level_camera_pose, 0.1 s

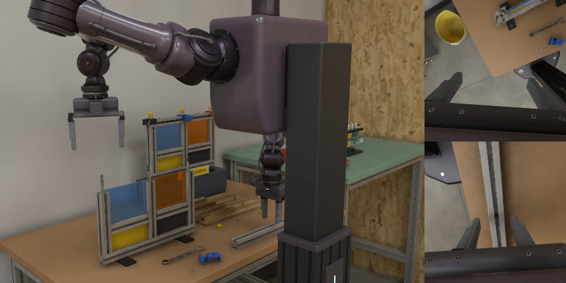R 205 561 1527, 0 100 -1, -68 0 73, 50. L -301 228 1176, 0 100 0, 97 0 26, 110. Base. Camera 1344, 0 19 98, 100 1 0
R551640632500600499432500573050 L425557544500600500597500526110 B500500500

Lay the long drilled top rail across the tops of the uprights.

R551641632500600499432500573050
